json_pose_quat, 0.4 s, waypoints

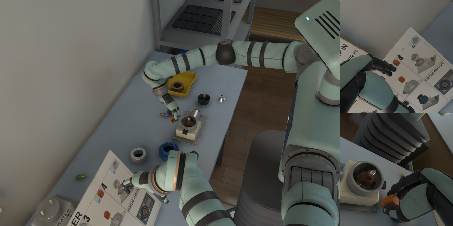R 491 -113 105, -1 0 -100, -85 53 0, 13, tips 13 26 104, 21 52 106, 4 52 105. L 382 326 308, 0 0 -100, -100 0 0, 81, tips 13 10 103, 18 -89 104, 3 -90 105. Base. Camera 168 637 990, 28 -63 -73, -93 -37 -4
{"right": {"position": [0.491, -0.113, 0.105], "rotation": [0.004, 0.483, -0.876, 0.000], "gripper": 0.013, "thumb": [0.013, 0.026, 0.104], "index": [0.021, 0.052, 0.106], "middle": [0.004, 0.052, 0.105]}, "left": {"position": [0.382, 0.326, 0.308], "rotation": [0.000, -0.708, 0.707, -0.001], "gripper": 0.081, "thumb": [0.013, 0.010, 0.103], "index": [0.018, -0.089, 0.104], "middle": [0.003, -0.090, 0.105]}, "base": [0.000, 0.000, 0.000]}

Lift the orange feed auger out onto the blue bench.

{"right": {"position": [0.511, -0.102, 0.092], "rotation": [0.004, 0.382, -0.924, 0.002], "gripper": 0.000, "thumb": [0.015, 0.042, 0.099], "index": [0.019, 0.042, 0.102], "middle": [0.005, 0.045, 0.102]}}
